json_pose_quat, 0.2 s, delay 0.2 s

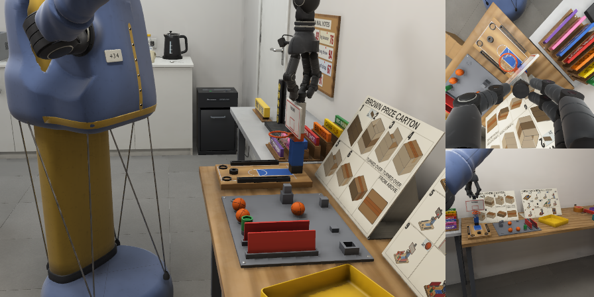R 786 76 272, 1 -1 -100, 21 98 -1, 35, tips 0 -30 176, 15 28 178, -15 28 178. Base. Camera 1294 -1224 534, -49 82 -31, 86 52 2
{"arm": {"position": [0.786, 0.076, 0.272], "rotation": [0.005, 0.105, 0.994, -0.006], "gripper": 0.035, "thumb": [0.000, -0.030, 0.176], "index": [0.015, 0.028, 0.178], "middle": [-0.015, 0.028, 0.178]}, "base": [0.000, 0.000, 0.000]}

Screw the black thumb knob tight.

{"arm": {"position": [0.790, 0.077, 0.273], "rotation": [0.004, -0.293, 0.956, -0.008]}}
